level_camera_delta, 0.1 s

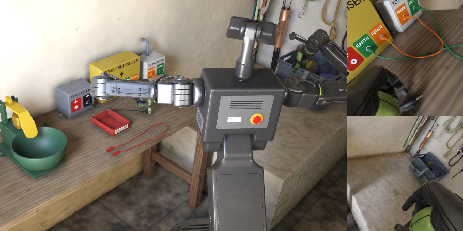R 621 860 1781, -17 99 3, 17 0 99, 15, tips 15 26 124, 15 69 125, 6 43 74, -10 40 66, -21 39 60. L -37 1163 1818, 21 98 6, 34 -1 -94, 15, tips 15 -26 124, 15 -68 125, 7 -44 74, -10 -40 66, -21 -39 59. Base. Camera 1181, 4 55 84, 100 -8 0

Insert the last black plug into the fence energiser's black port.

R500500500500500500499t500500500i500500500m500500500r500500500l501500500 L500503500500500500499t500500500i500500500m500500500r500500499l499500500 B500500500
